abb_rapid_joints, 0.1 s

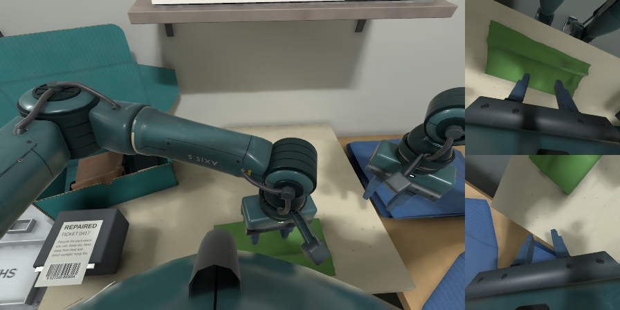R joints 95 80 -103 130 -95 83 -90, 332 -315 102, 0 0 -100, 64 77 0, 34. L joints 82 -1 -98 106 -99 86 -64, 284 -86 67, 0 1 -100, -14 99 1, 51. Torso joints 433. Base. Head -3 48. Camera 108 -4 499, 67 -4 -74, -5 -100 0
T_ROB_R: MoveAbsJ [94.6,79.5,-103.3,129.5,-95.1,82.8,-90.2], vmax, fine, tool0;
T_ROB_R: g_MoveTo 34.1;
T_ROB_L: MoveAbsJ [82.5,-1.3,-97.6,105.7,-99.4,85.6,-64.2], vmax, fine, tool0;
T_ROB_L: g_MoveTo 50.5;
Set_torso [433.3];
Set_base [0.0,0.0,0.0];
Set_head [-3.1,48.0];

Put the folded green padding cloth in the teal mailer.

T_ROB_R: MoveAbsJ [94.7,79.8,-103.0,128.5,-94.8,82.9,-94.5], vmax, fine, tool0;
T_ROB_L: MoveAbsJ [82.6,-2.5,-98.0,103.9,-99.2,85.1,-69.7], vmax, fine, tool0;
